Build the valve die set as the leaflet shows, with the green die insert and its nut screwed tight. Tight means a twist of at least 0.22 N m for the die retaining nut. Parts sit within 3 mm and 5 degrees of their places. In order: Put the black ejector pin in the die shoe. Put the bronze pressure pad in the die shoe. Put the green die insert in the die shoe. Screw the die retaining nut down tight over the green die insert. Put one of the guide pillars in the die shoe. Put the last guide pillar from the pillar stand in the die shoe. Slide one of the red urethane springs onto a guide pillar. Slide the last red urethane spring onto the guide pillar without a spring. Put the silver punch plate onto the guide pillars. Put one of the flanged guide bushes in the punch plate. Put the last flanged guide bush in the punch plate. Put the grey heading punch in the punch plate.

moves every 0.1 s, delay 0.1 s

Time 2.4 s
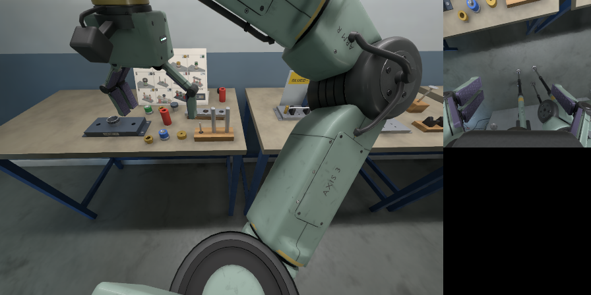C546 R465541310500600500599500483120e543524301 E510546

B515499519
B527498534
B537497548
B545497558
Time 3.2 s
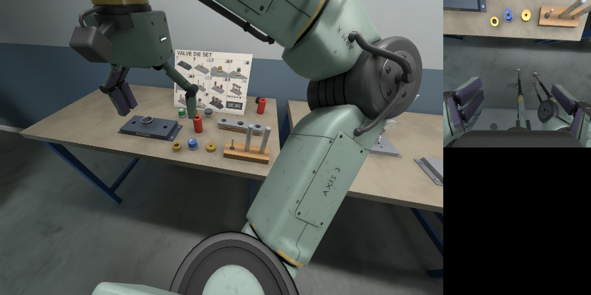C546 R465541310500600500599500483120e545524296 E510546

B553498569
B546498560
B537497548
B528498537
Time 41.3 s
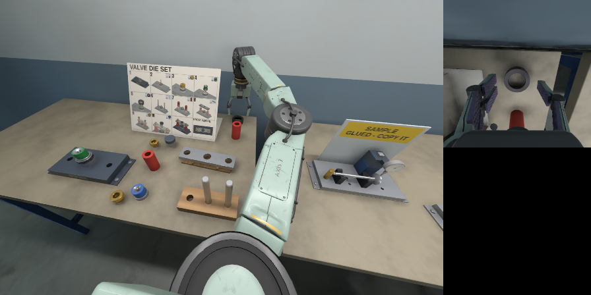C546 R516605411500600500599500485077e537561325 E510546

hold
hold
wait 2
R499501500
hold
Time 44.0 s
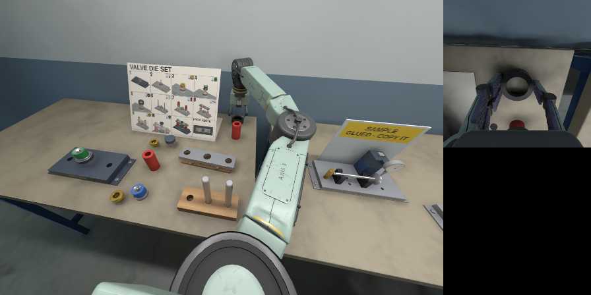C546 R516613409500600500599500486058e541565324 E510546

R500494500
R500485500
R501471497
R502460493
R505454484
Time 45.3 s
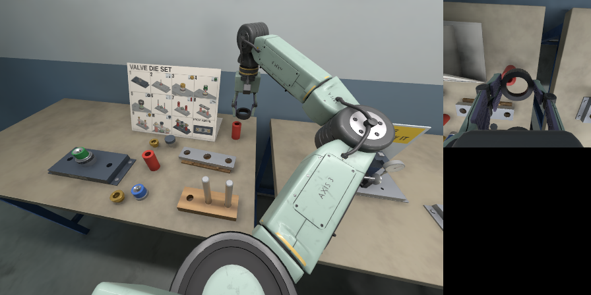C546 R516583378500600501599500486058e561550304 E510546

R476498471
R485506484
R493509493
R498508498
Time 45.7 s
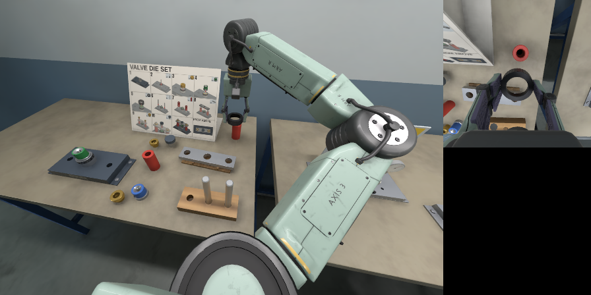C546 R507581365500600501599500486058e563549300 E510546

R499504499
hold
hold
hold
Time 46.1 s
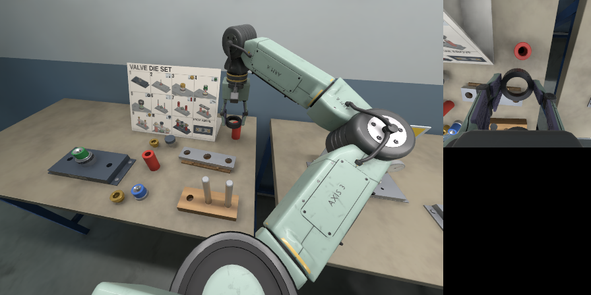C546 R506583365500600500599500486058e564550300 E510546

B499503504
B495509516
B490518533
R498499500 B485527549
B482533560
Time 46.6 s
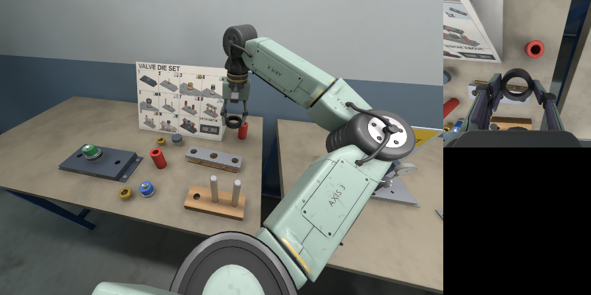C546 R506583365499600500599501486058e563550300 E510546

B481535563
B482533561
B484529553
B488522540
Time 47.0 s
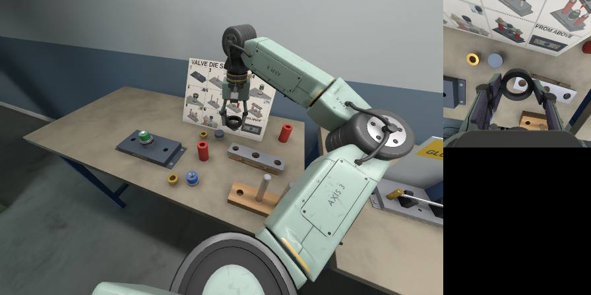C546 R507583365500600500599500486058e563550300 E510546

B493513523
hold
hold
hold
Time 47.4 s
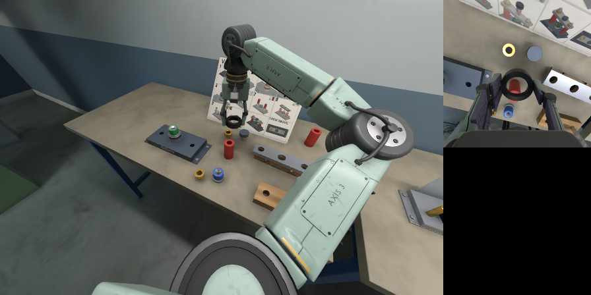C546 R507583365500600500599500486058e564550300 E510546

hold
hold
hold
hold
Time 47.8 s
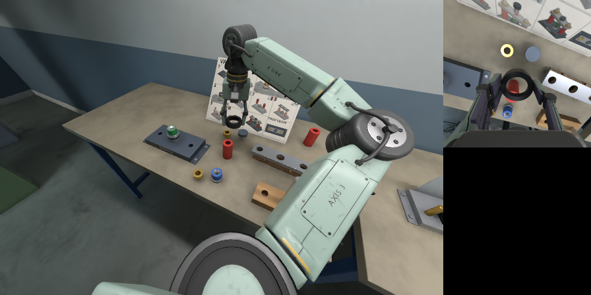C546 R507583365500600500599500486058e564550300 E510546

R497494500500499500500
R493489500500497500500
R482487501500493500500
R471489501500488500500
R464493501500485500500
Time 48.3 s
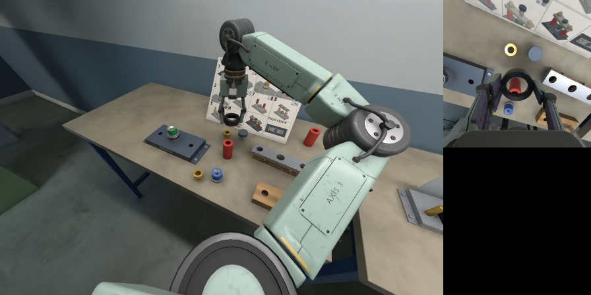C546 R503580365500600500600500491058e561548302 E510546

R461497501500482500500
R460501501500481500500
R459503502500481500500
R460503502501482500500
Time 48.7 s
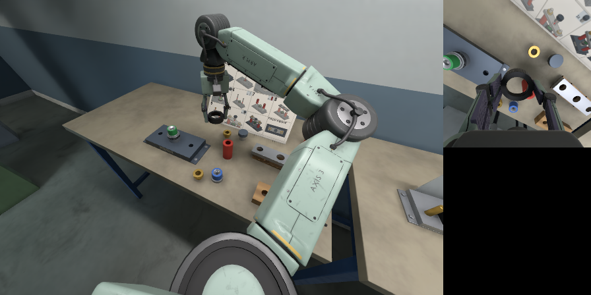C546 R487579366500600499599500515058e552548310 E510546

R460504502501482500500
R460505501500482500500
R460506501500482501500
R460506501500482501500
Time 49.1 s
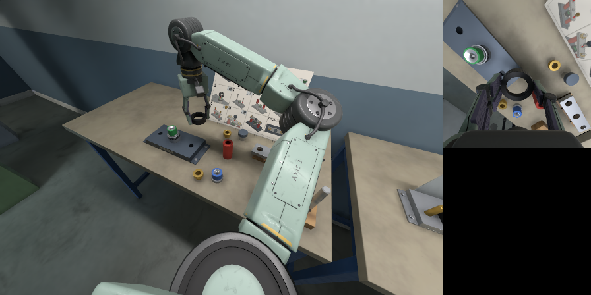C546 R471580366501600500591500540058e541548319 E510546

R460507502500482500500
R460508502501482500500
R463510501501484501500
R469513501501488501500
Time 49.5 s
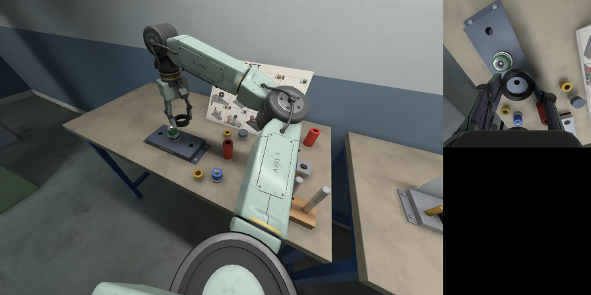C546 R454584367501600500578500563058e529550325 E510546

R477516501500493500500
R488515500
R496511500
R500505500
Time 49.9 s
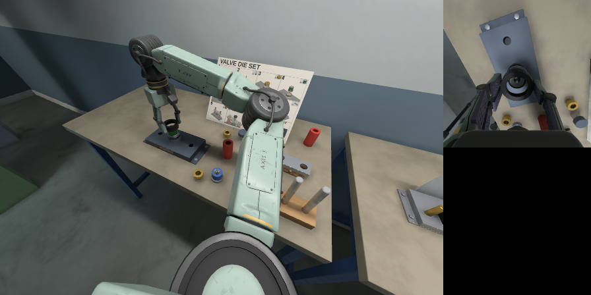C546 R444590367501600500570500572058e522553329 E510546

R501503500
hold
hold
R500499500
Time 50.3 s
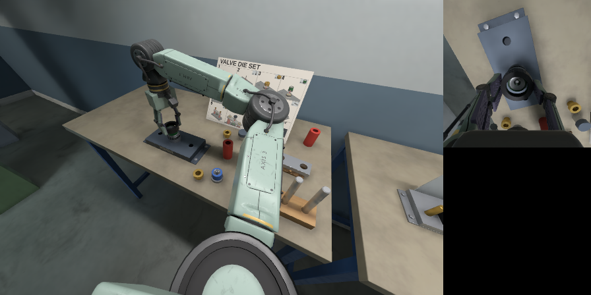C546 R444592367500600500570500572058e522554329 E510546

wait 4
R501499500
hold
hold
hold
R500500500
R500502500
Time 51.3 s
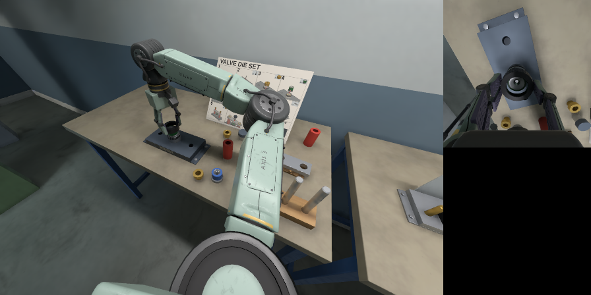C546 R444592367500600500570500572058e522554329 E510546

R500504500
R500505500
R500505500
R500505500
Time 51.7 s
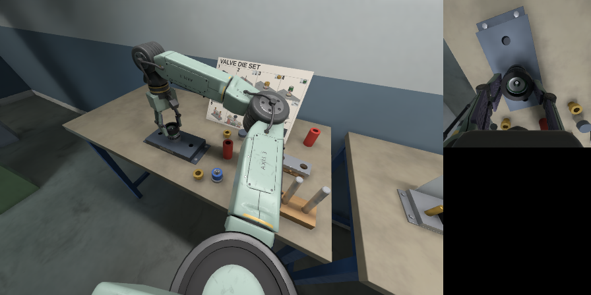C546 R444593367500600500570500572058e522555329 E510546

R500505500
R500505500
R500505500
R500505500
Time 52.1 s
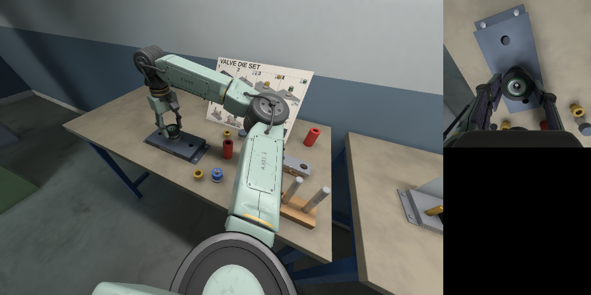C546 R444596367500600500570500571058e523556329 E510546

R500505500
R500505500
R500504500
hold
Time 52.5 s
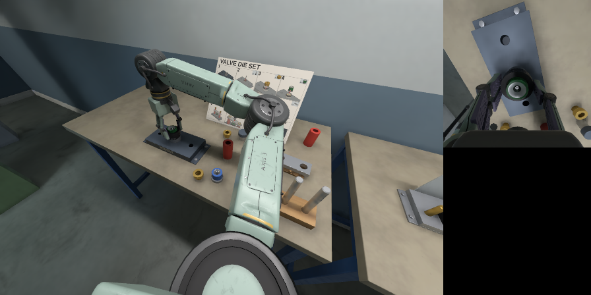C546 R444598367500600500570500572058e523557329 E510546

hold
R500501500500508500500
R500501500500519500500
R500501500500536500500
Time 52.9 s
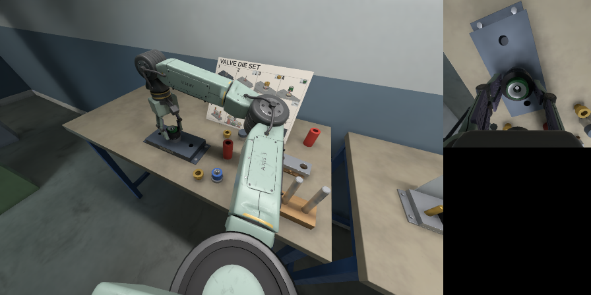C546 R444598367500600500575500566058e523557329 E510546

R500501500500550500500
R500501500500557500500
R500501500500557500500
R501501500500558500500
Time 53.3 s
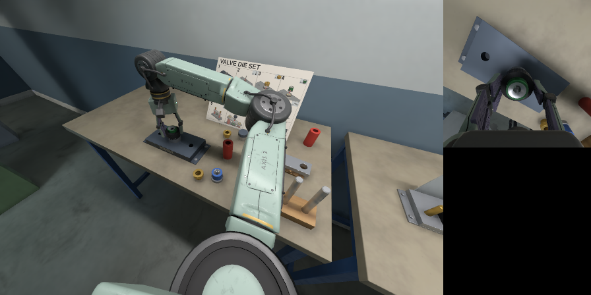C546 R444598367500600500600500502058e523554328 E510546

R501501500500558500500
R501501500500559500500
R501501500500558500500e500484494
R501501500500558500500
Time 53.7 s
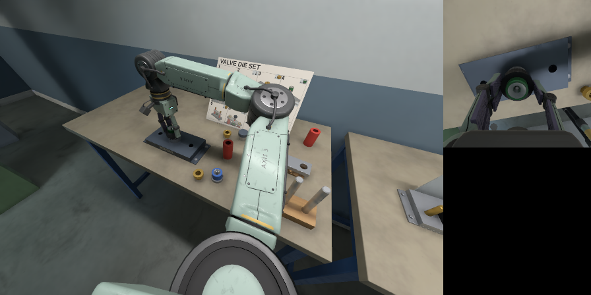C546 R444598367500600500568500427058e524550327 E510546

R501501500500557500500e500494498
R501501500500558500500e501501500
R501501500500558500500
R501501500500558500500e501501500
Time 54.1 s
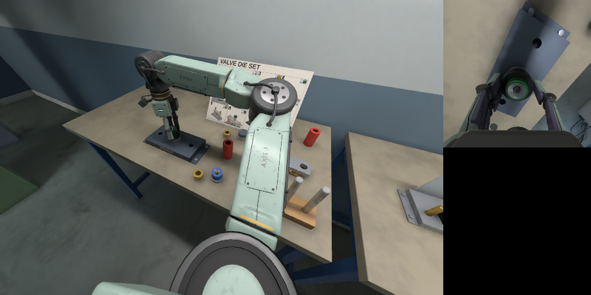C546 R444598367500600500492500400058e523546325 E510546

R501501500500558500500e501502501
R501501500500558500500e500499500
R501501500500558500500e500502501
R501501500500558500500
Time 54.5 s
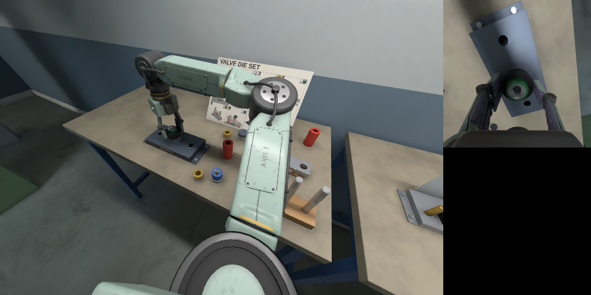C546 R444598368500600500420500439058e523546325 E510546

R501501499500558500500e501501500
R501501499500557500500e501503501
R501501499500558500500
R501501499499558500500e500502501
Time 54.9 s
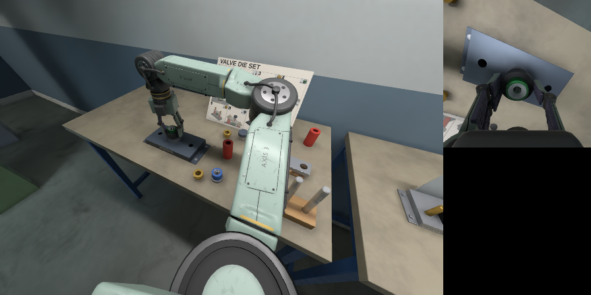C546 R444598368500600500402500519058e524546325 E510546

R501501500499557500500e501503501
R501501499500559500500e501500500
R501501499500556500500e500502501
R500501499500546500500
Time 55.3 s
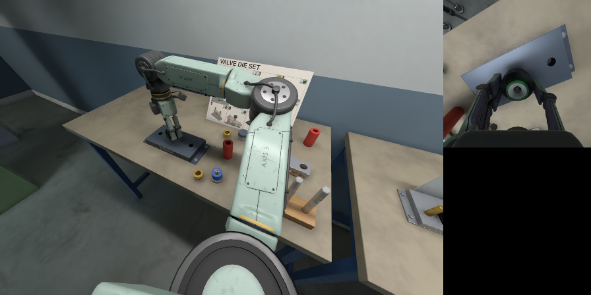C546 R444599368500600500447500585058e524546325 E510546

R500501500500533500515
R500501500500517500511
R500501500500507500500
hold
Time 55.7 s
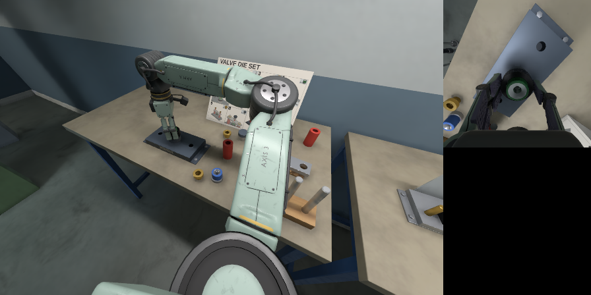C546 R444598368500600500485500599058e523545325 E510546

hold
hold
R500500500
hold
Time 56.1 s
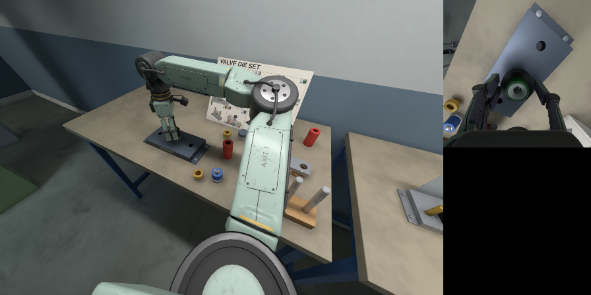C546 R444599367500600500486500599069e523545325 E510546

R500499500500498500500
R500500500500491500500
R500500500500482500500
R500500500500466500500
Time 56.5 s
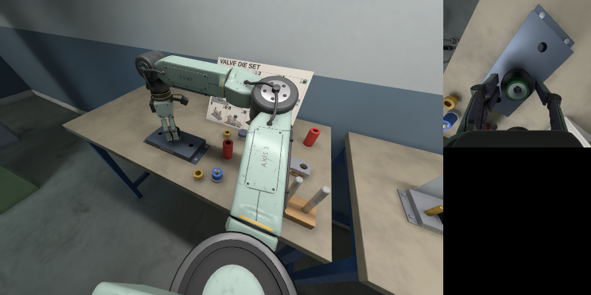C546 R444599367500600500477500597069e523545325 E510546

R500500500500451500500e501515506
R500501500500443500500
R500501500500442500500
R499500500500441500500
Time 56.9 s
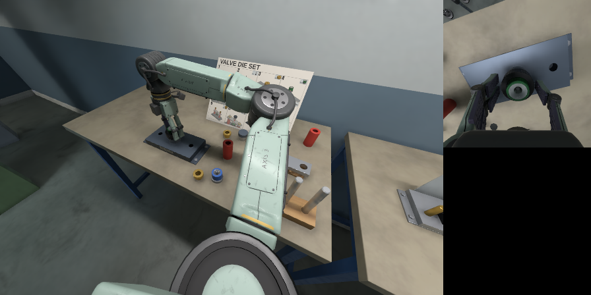C546 R444599367500600500420500561069e524550327 E510546

R499500500500441500500
R500500500500441500500
R500500500500443500500
R499500500500443500500
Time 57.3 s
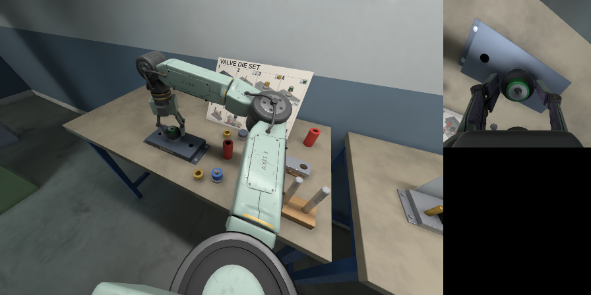C546 R444599367500600500402500481069e524555328 E510546

R499501500500442500500e499500500
R500500500500442500500
R501499500500442500500
R500500499500442500500e500503501
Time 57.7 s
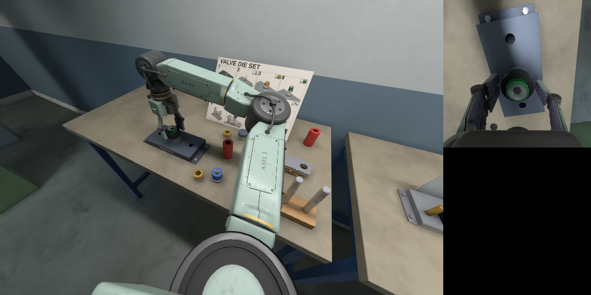C546 R444598367500600500448500415069e524556329 E510546

R500500500500441500500e501494498
R500500500500443500500
R500500500500442500500
R500501500500441500500e500500500
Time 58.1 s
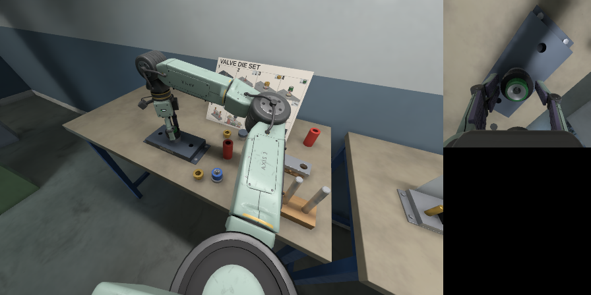C546 R444599367500600500528500404069e524556329 E510546

R500500500501441500500e501494498
R500499499501442500500
R500500499500442500500
R500501500499442500500e500501500
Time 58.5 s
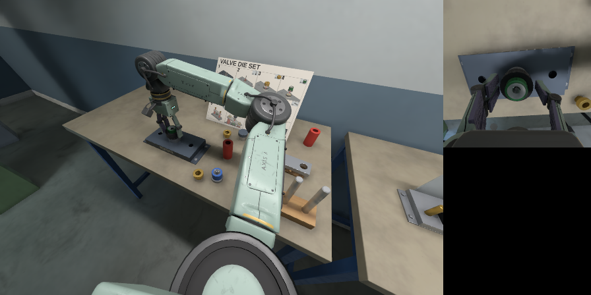C546 R444598367500600500590500457069e524556329 E510546

R500500501500442500500e499494499
R501499500501442500500
R501500500500445500500
R500501500500454499500
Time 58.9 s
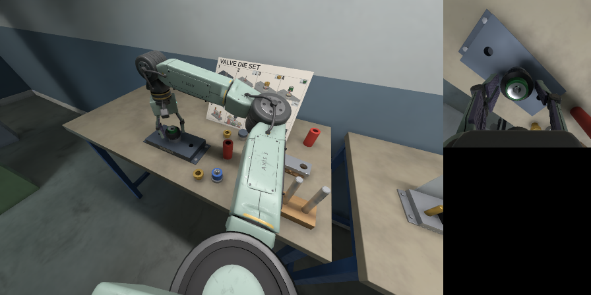C546 R444599367500600500592500538069e524556329 E510546

R499500501500467500500
R500500500500482500500
hold
hold
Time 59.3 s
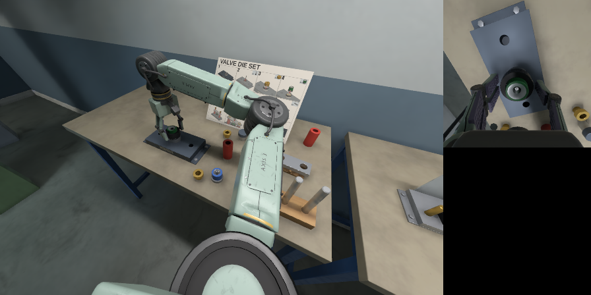C546 R444599367500600500570500572069e523559329 E510546

R500500500500501500478
hold
hold
hold
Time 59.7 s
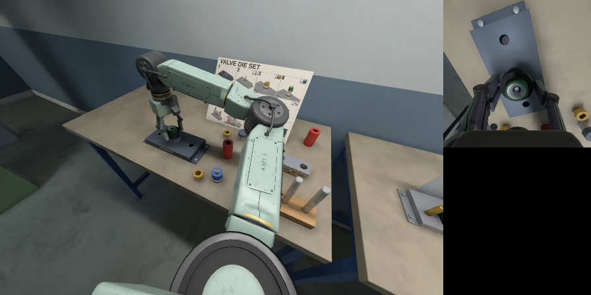C546 R444599367500600500570500571061e524559329 E510546

hold
hold
R500500500
hold
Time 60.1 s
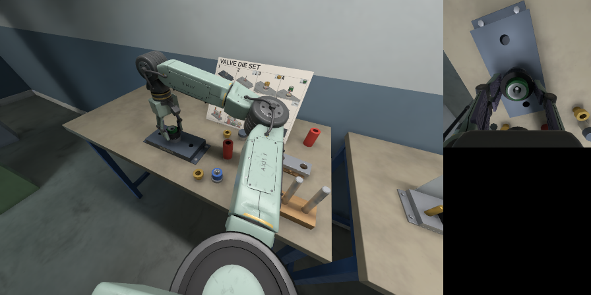C546 R444599367500600500570500571059e524559329 E510546

hold
hold
R500500500500508500500
R500500500500519500500
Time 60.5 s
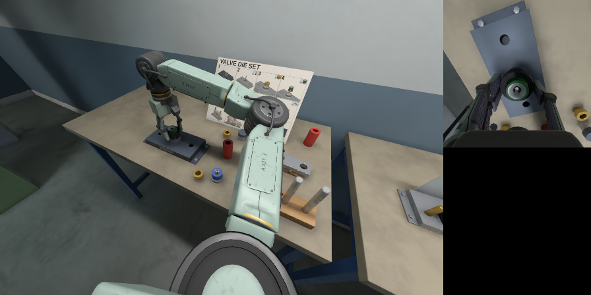C546 R444599367500600500571500571059e524559329 E510546

R500500500500535500500
R500500500500549500500
R500500500500557500500
R500500500500559500500
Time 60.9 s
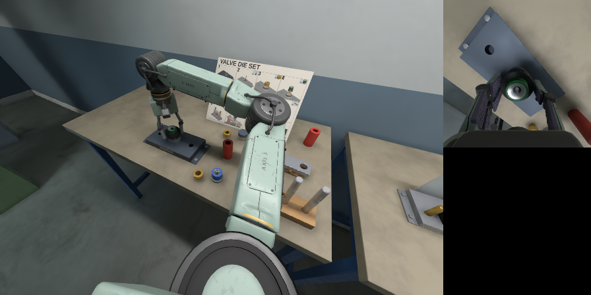C546 R444599367500600500597500523059e524556329 E510546

R500500500500559500500
R500500500500557500500
R501500501500558500500
R501500501500559500500
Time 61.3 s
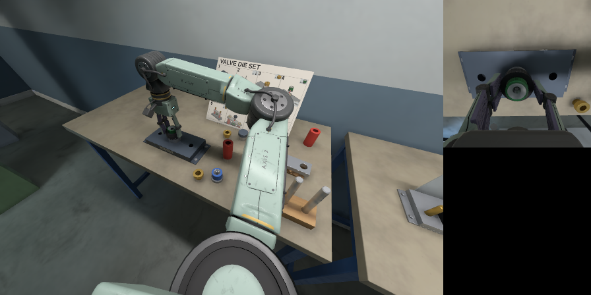C546 R444599367500600500582500443059e524552327 E510546

R501500501500558500500
R501500500500559500500
R501500500500558500500e499492497
R501500500500559499500e499498499
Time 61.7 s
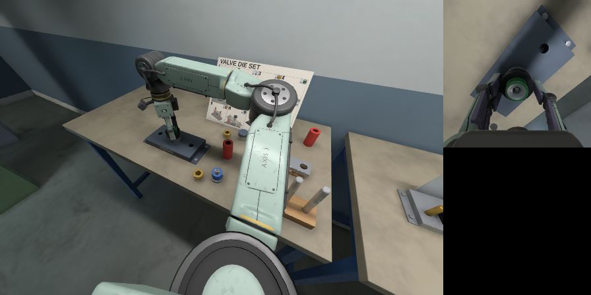C546 R444599367499600500513500401059e524547326 E510546

R501500500500558499500
R501500500500557500500e500501501
R501500500500558500500
R502500500500558500500e500499500
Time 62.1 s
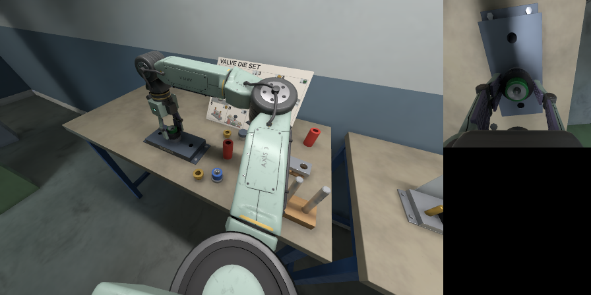C546 R444599368500600500436500424059e523546325 E510546

R502500500499559500500e501504501
R501500500499558500500
R501500499500558500500e501501500
R501500499500558500500e502503501
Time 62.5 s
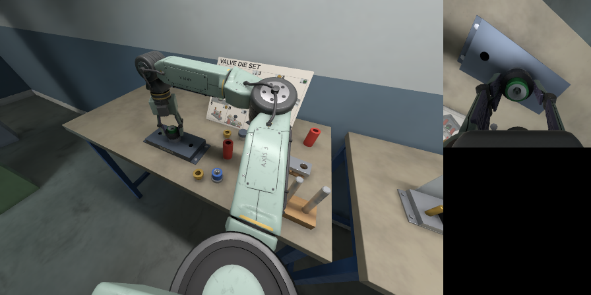C546 R444599368500600500400500497059e523546325 E510546

R501500499500558500500
R501500499500558500500e501502500
R501500499500558500500
R501500499500555501500e501496498
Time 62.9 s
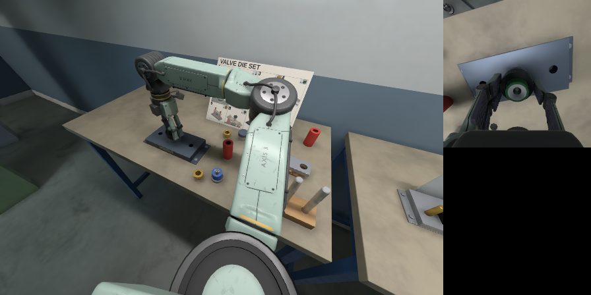C546 R444599368500600500431500572058e523546325 E510546

R501500499500546501500
R501500499500533500514
R501500499500518500511
hold
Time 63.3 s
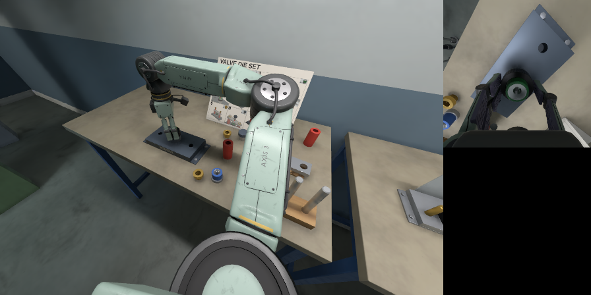C546 R444599367500600500482500598061e523544324 E510546

R500499500
R499500500500498500500
R499500500500491500500
R500500500500481500500
